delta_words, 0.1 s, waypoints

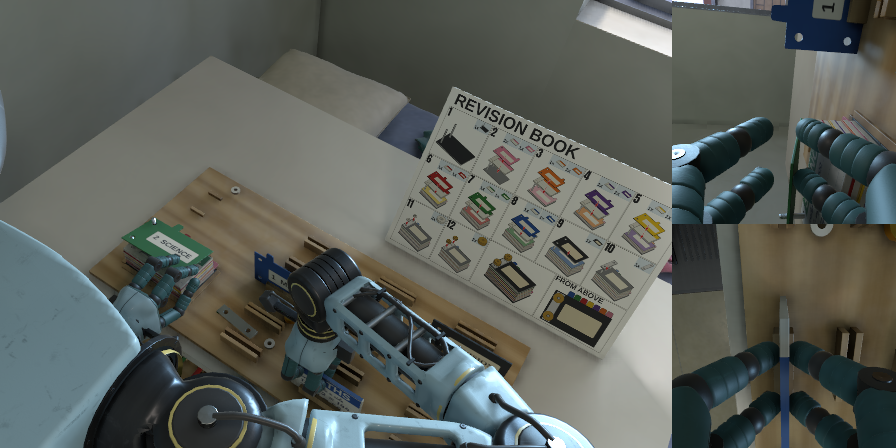R 44 819 407, 0 100 0, 54 0 84, 3, tips 19 -9 131, 19 10 131, -19 10 131, -19 -9 132. L -162 806 556, 52 10 85, 1 99 -12, 13, tips 18 15 130, 19 -14 130, -19 -14 131, -19 14 131. Base. Camera 897, 7 77 64, 100 -9 0

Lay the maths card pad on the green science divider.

R right 1 up 10 tipaway 0 close 1t500499500i500499499m500498499r500503499 L right 11 up 4 near 26 tipaway 1 open 4t500502500i500498500m500498500r500502500 B500500500
